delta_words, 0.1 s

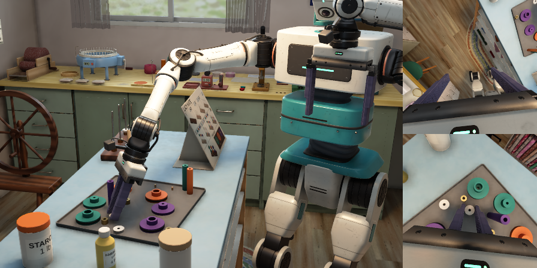R -245 645 1195, -35 93 -15, -40 0 92, 29. L 330 318 1093, 0 100 0, -81 0 59, 128. Base. Camera 1419, 0 32 95, 100 -1 0

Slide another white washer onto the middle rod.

R up 5 close 29 B500500500
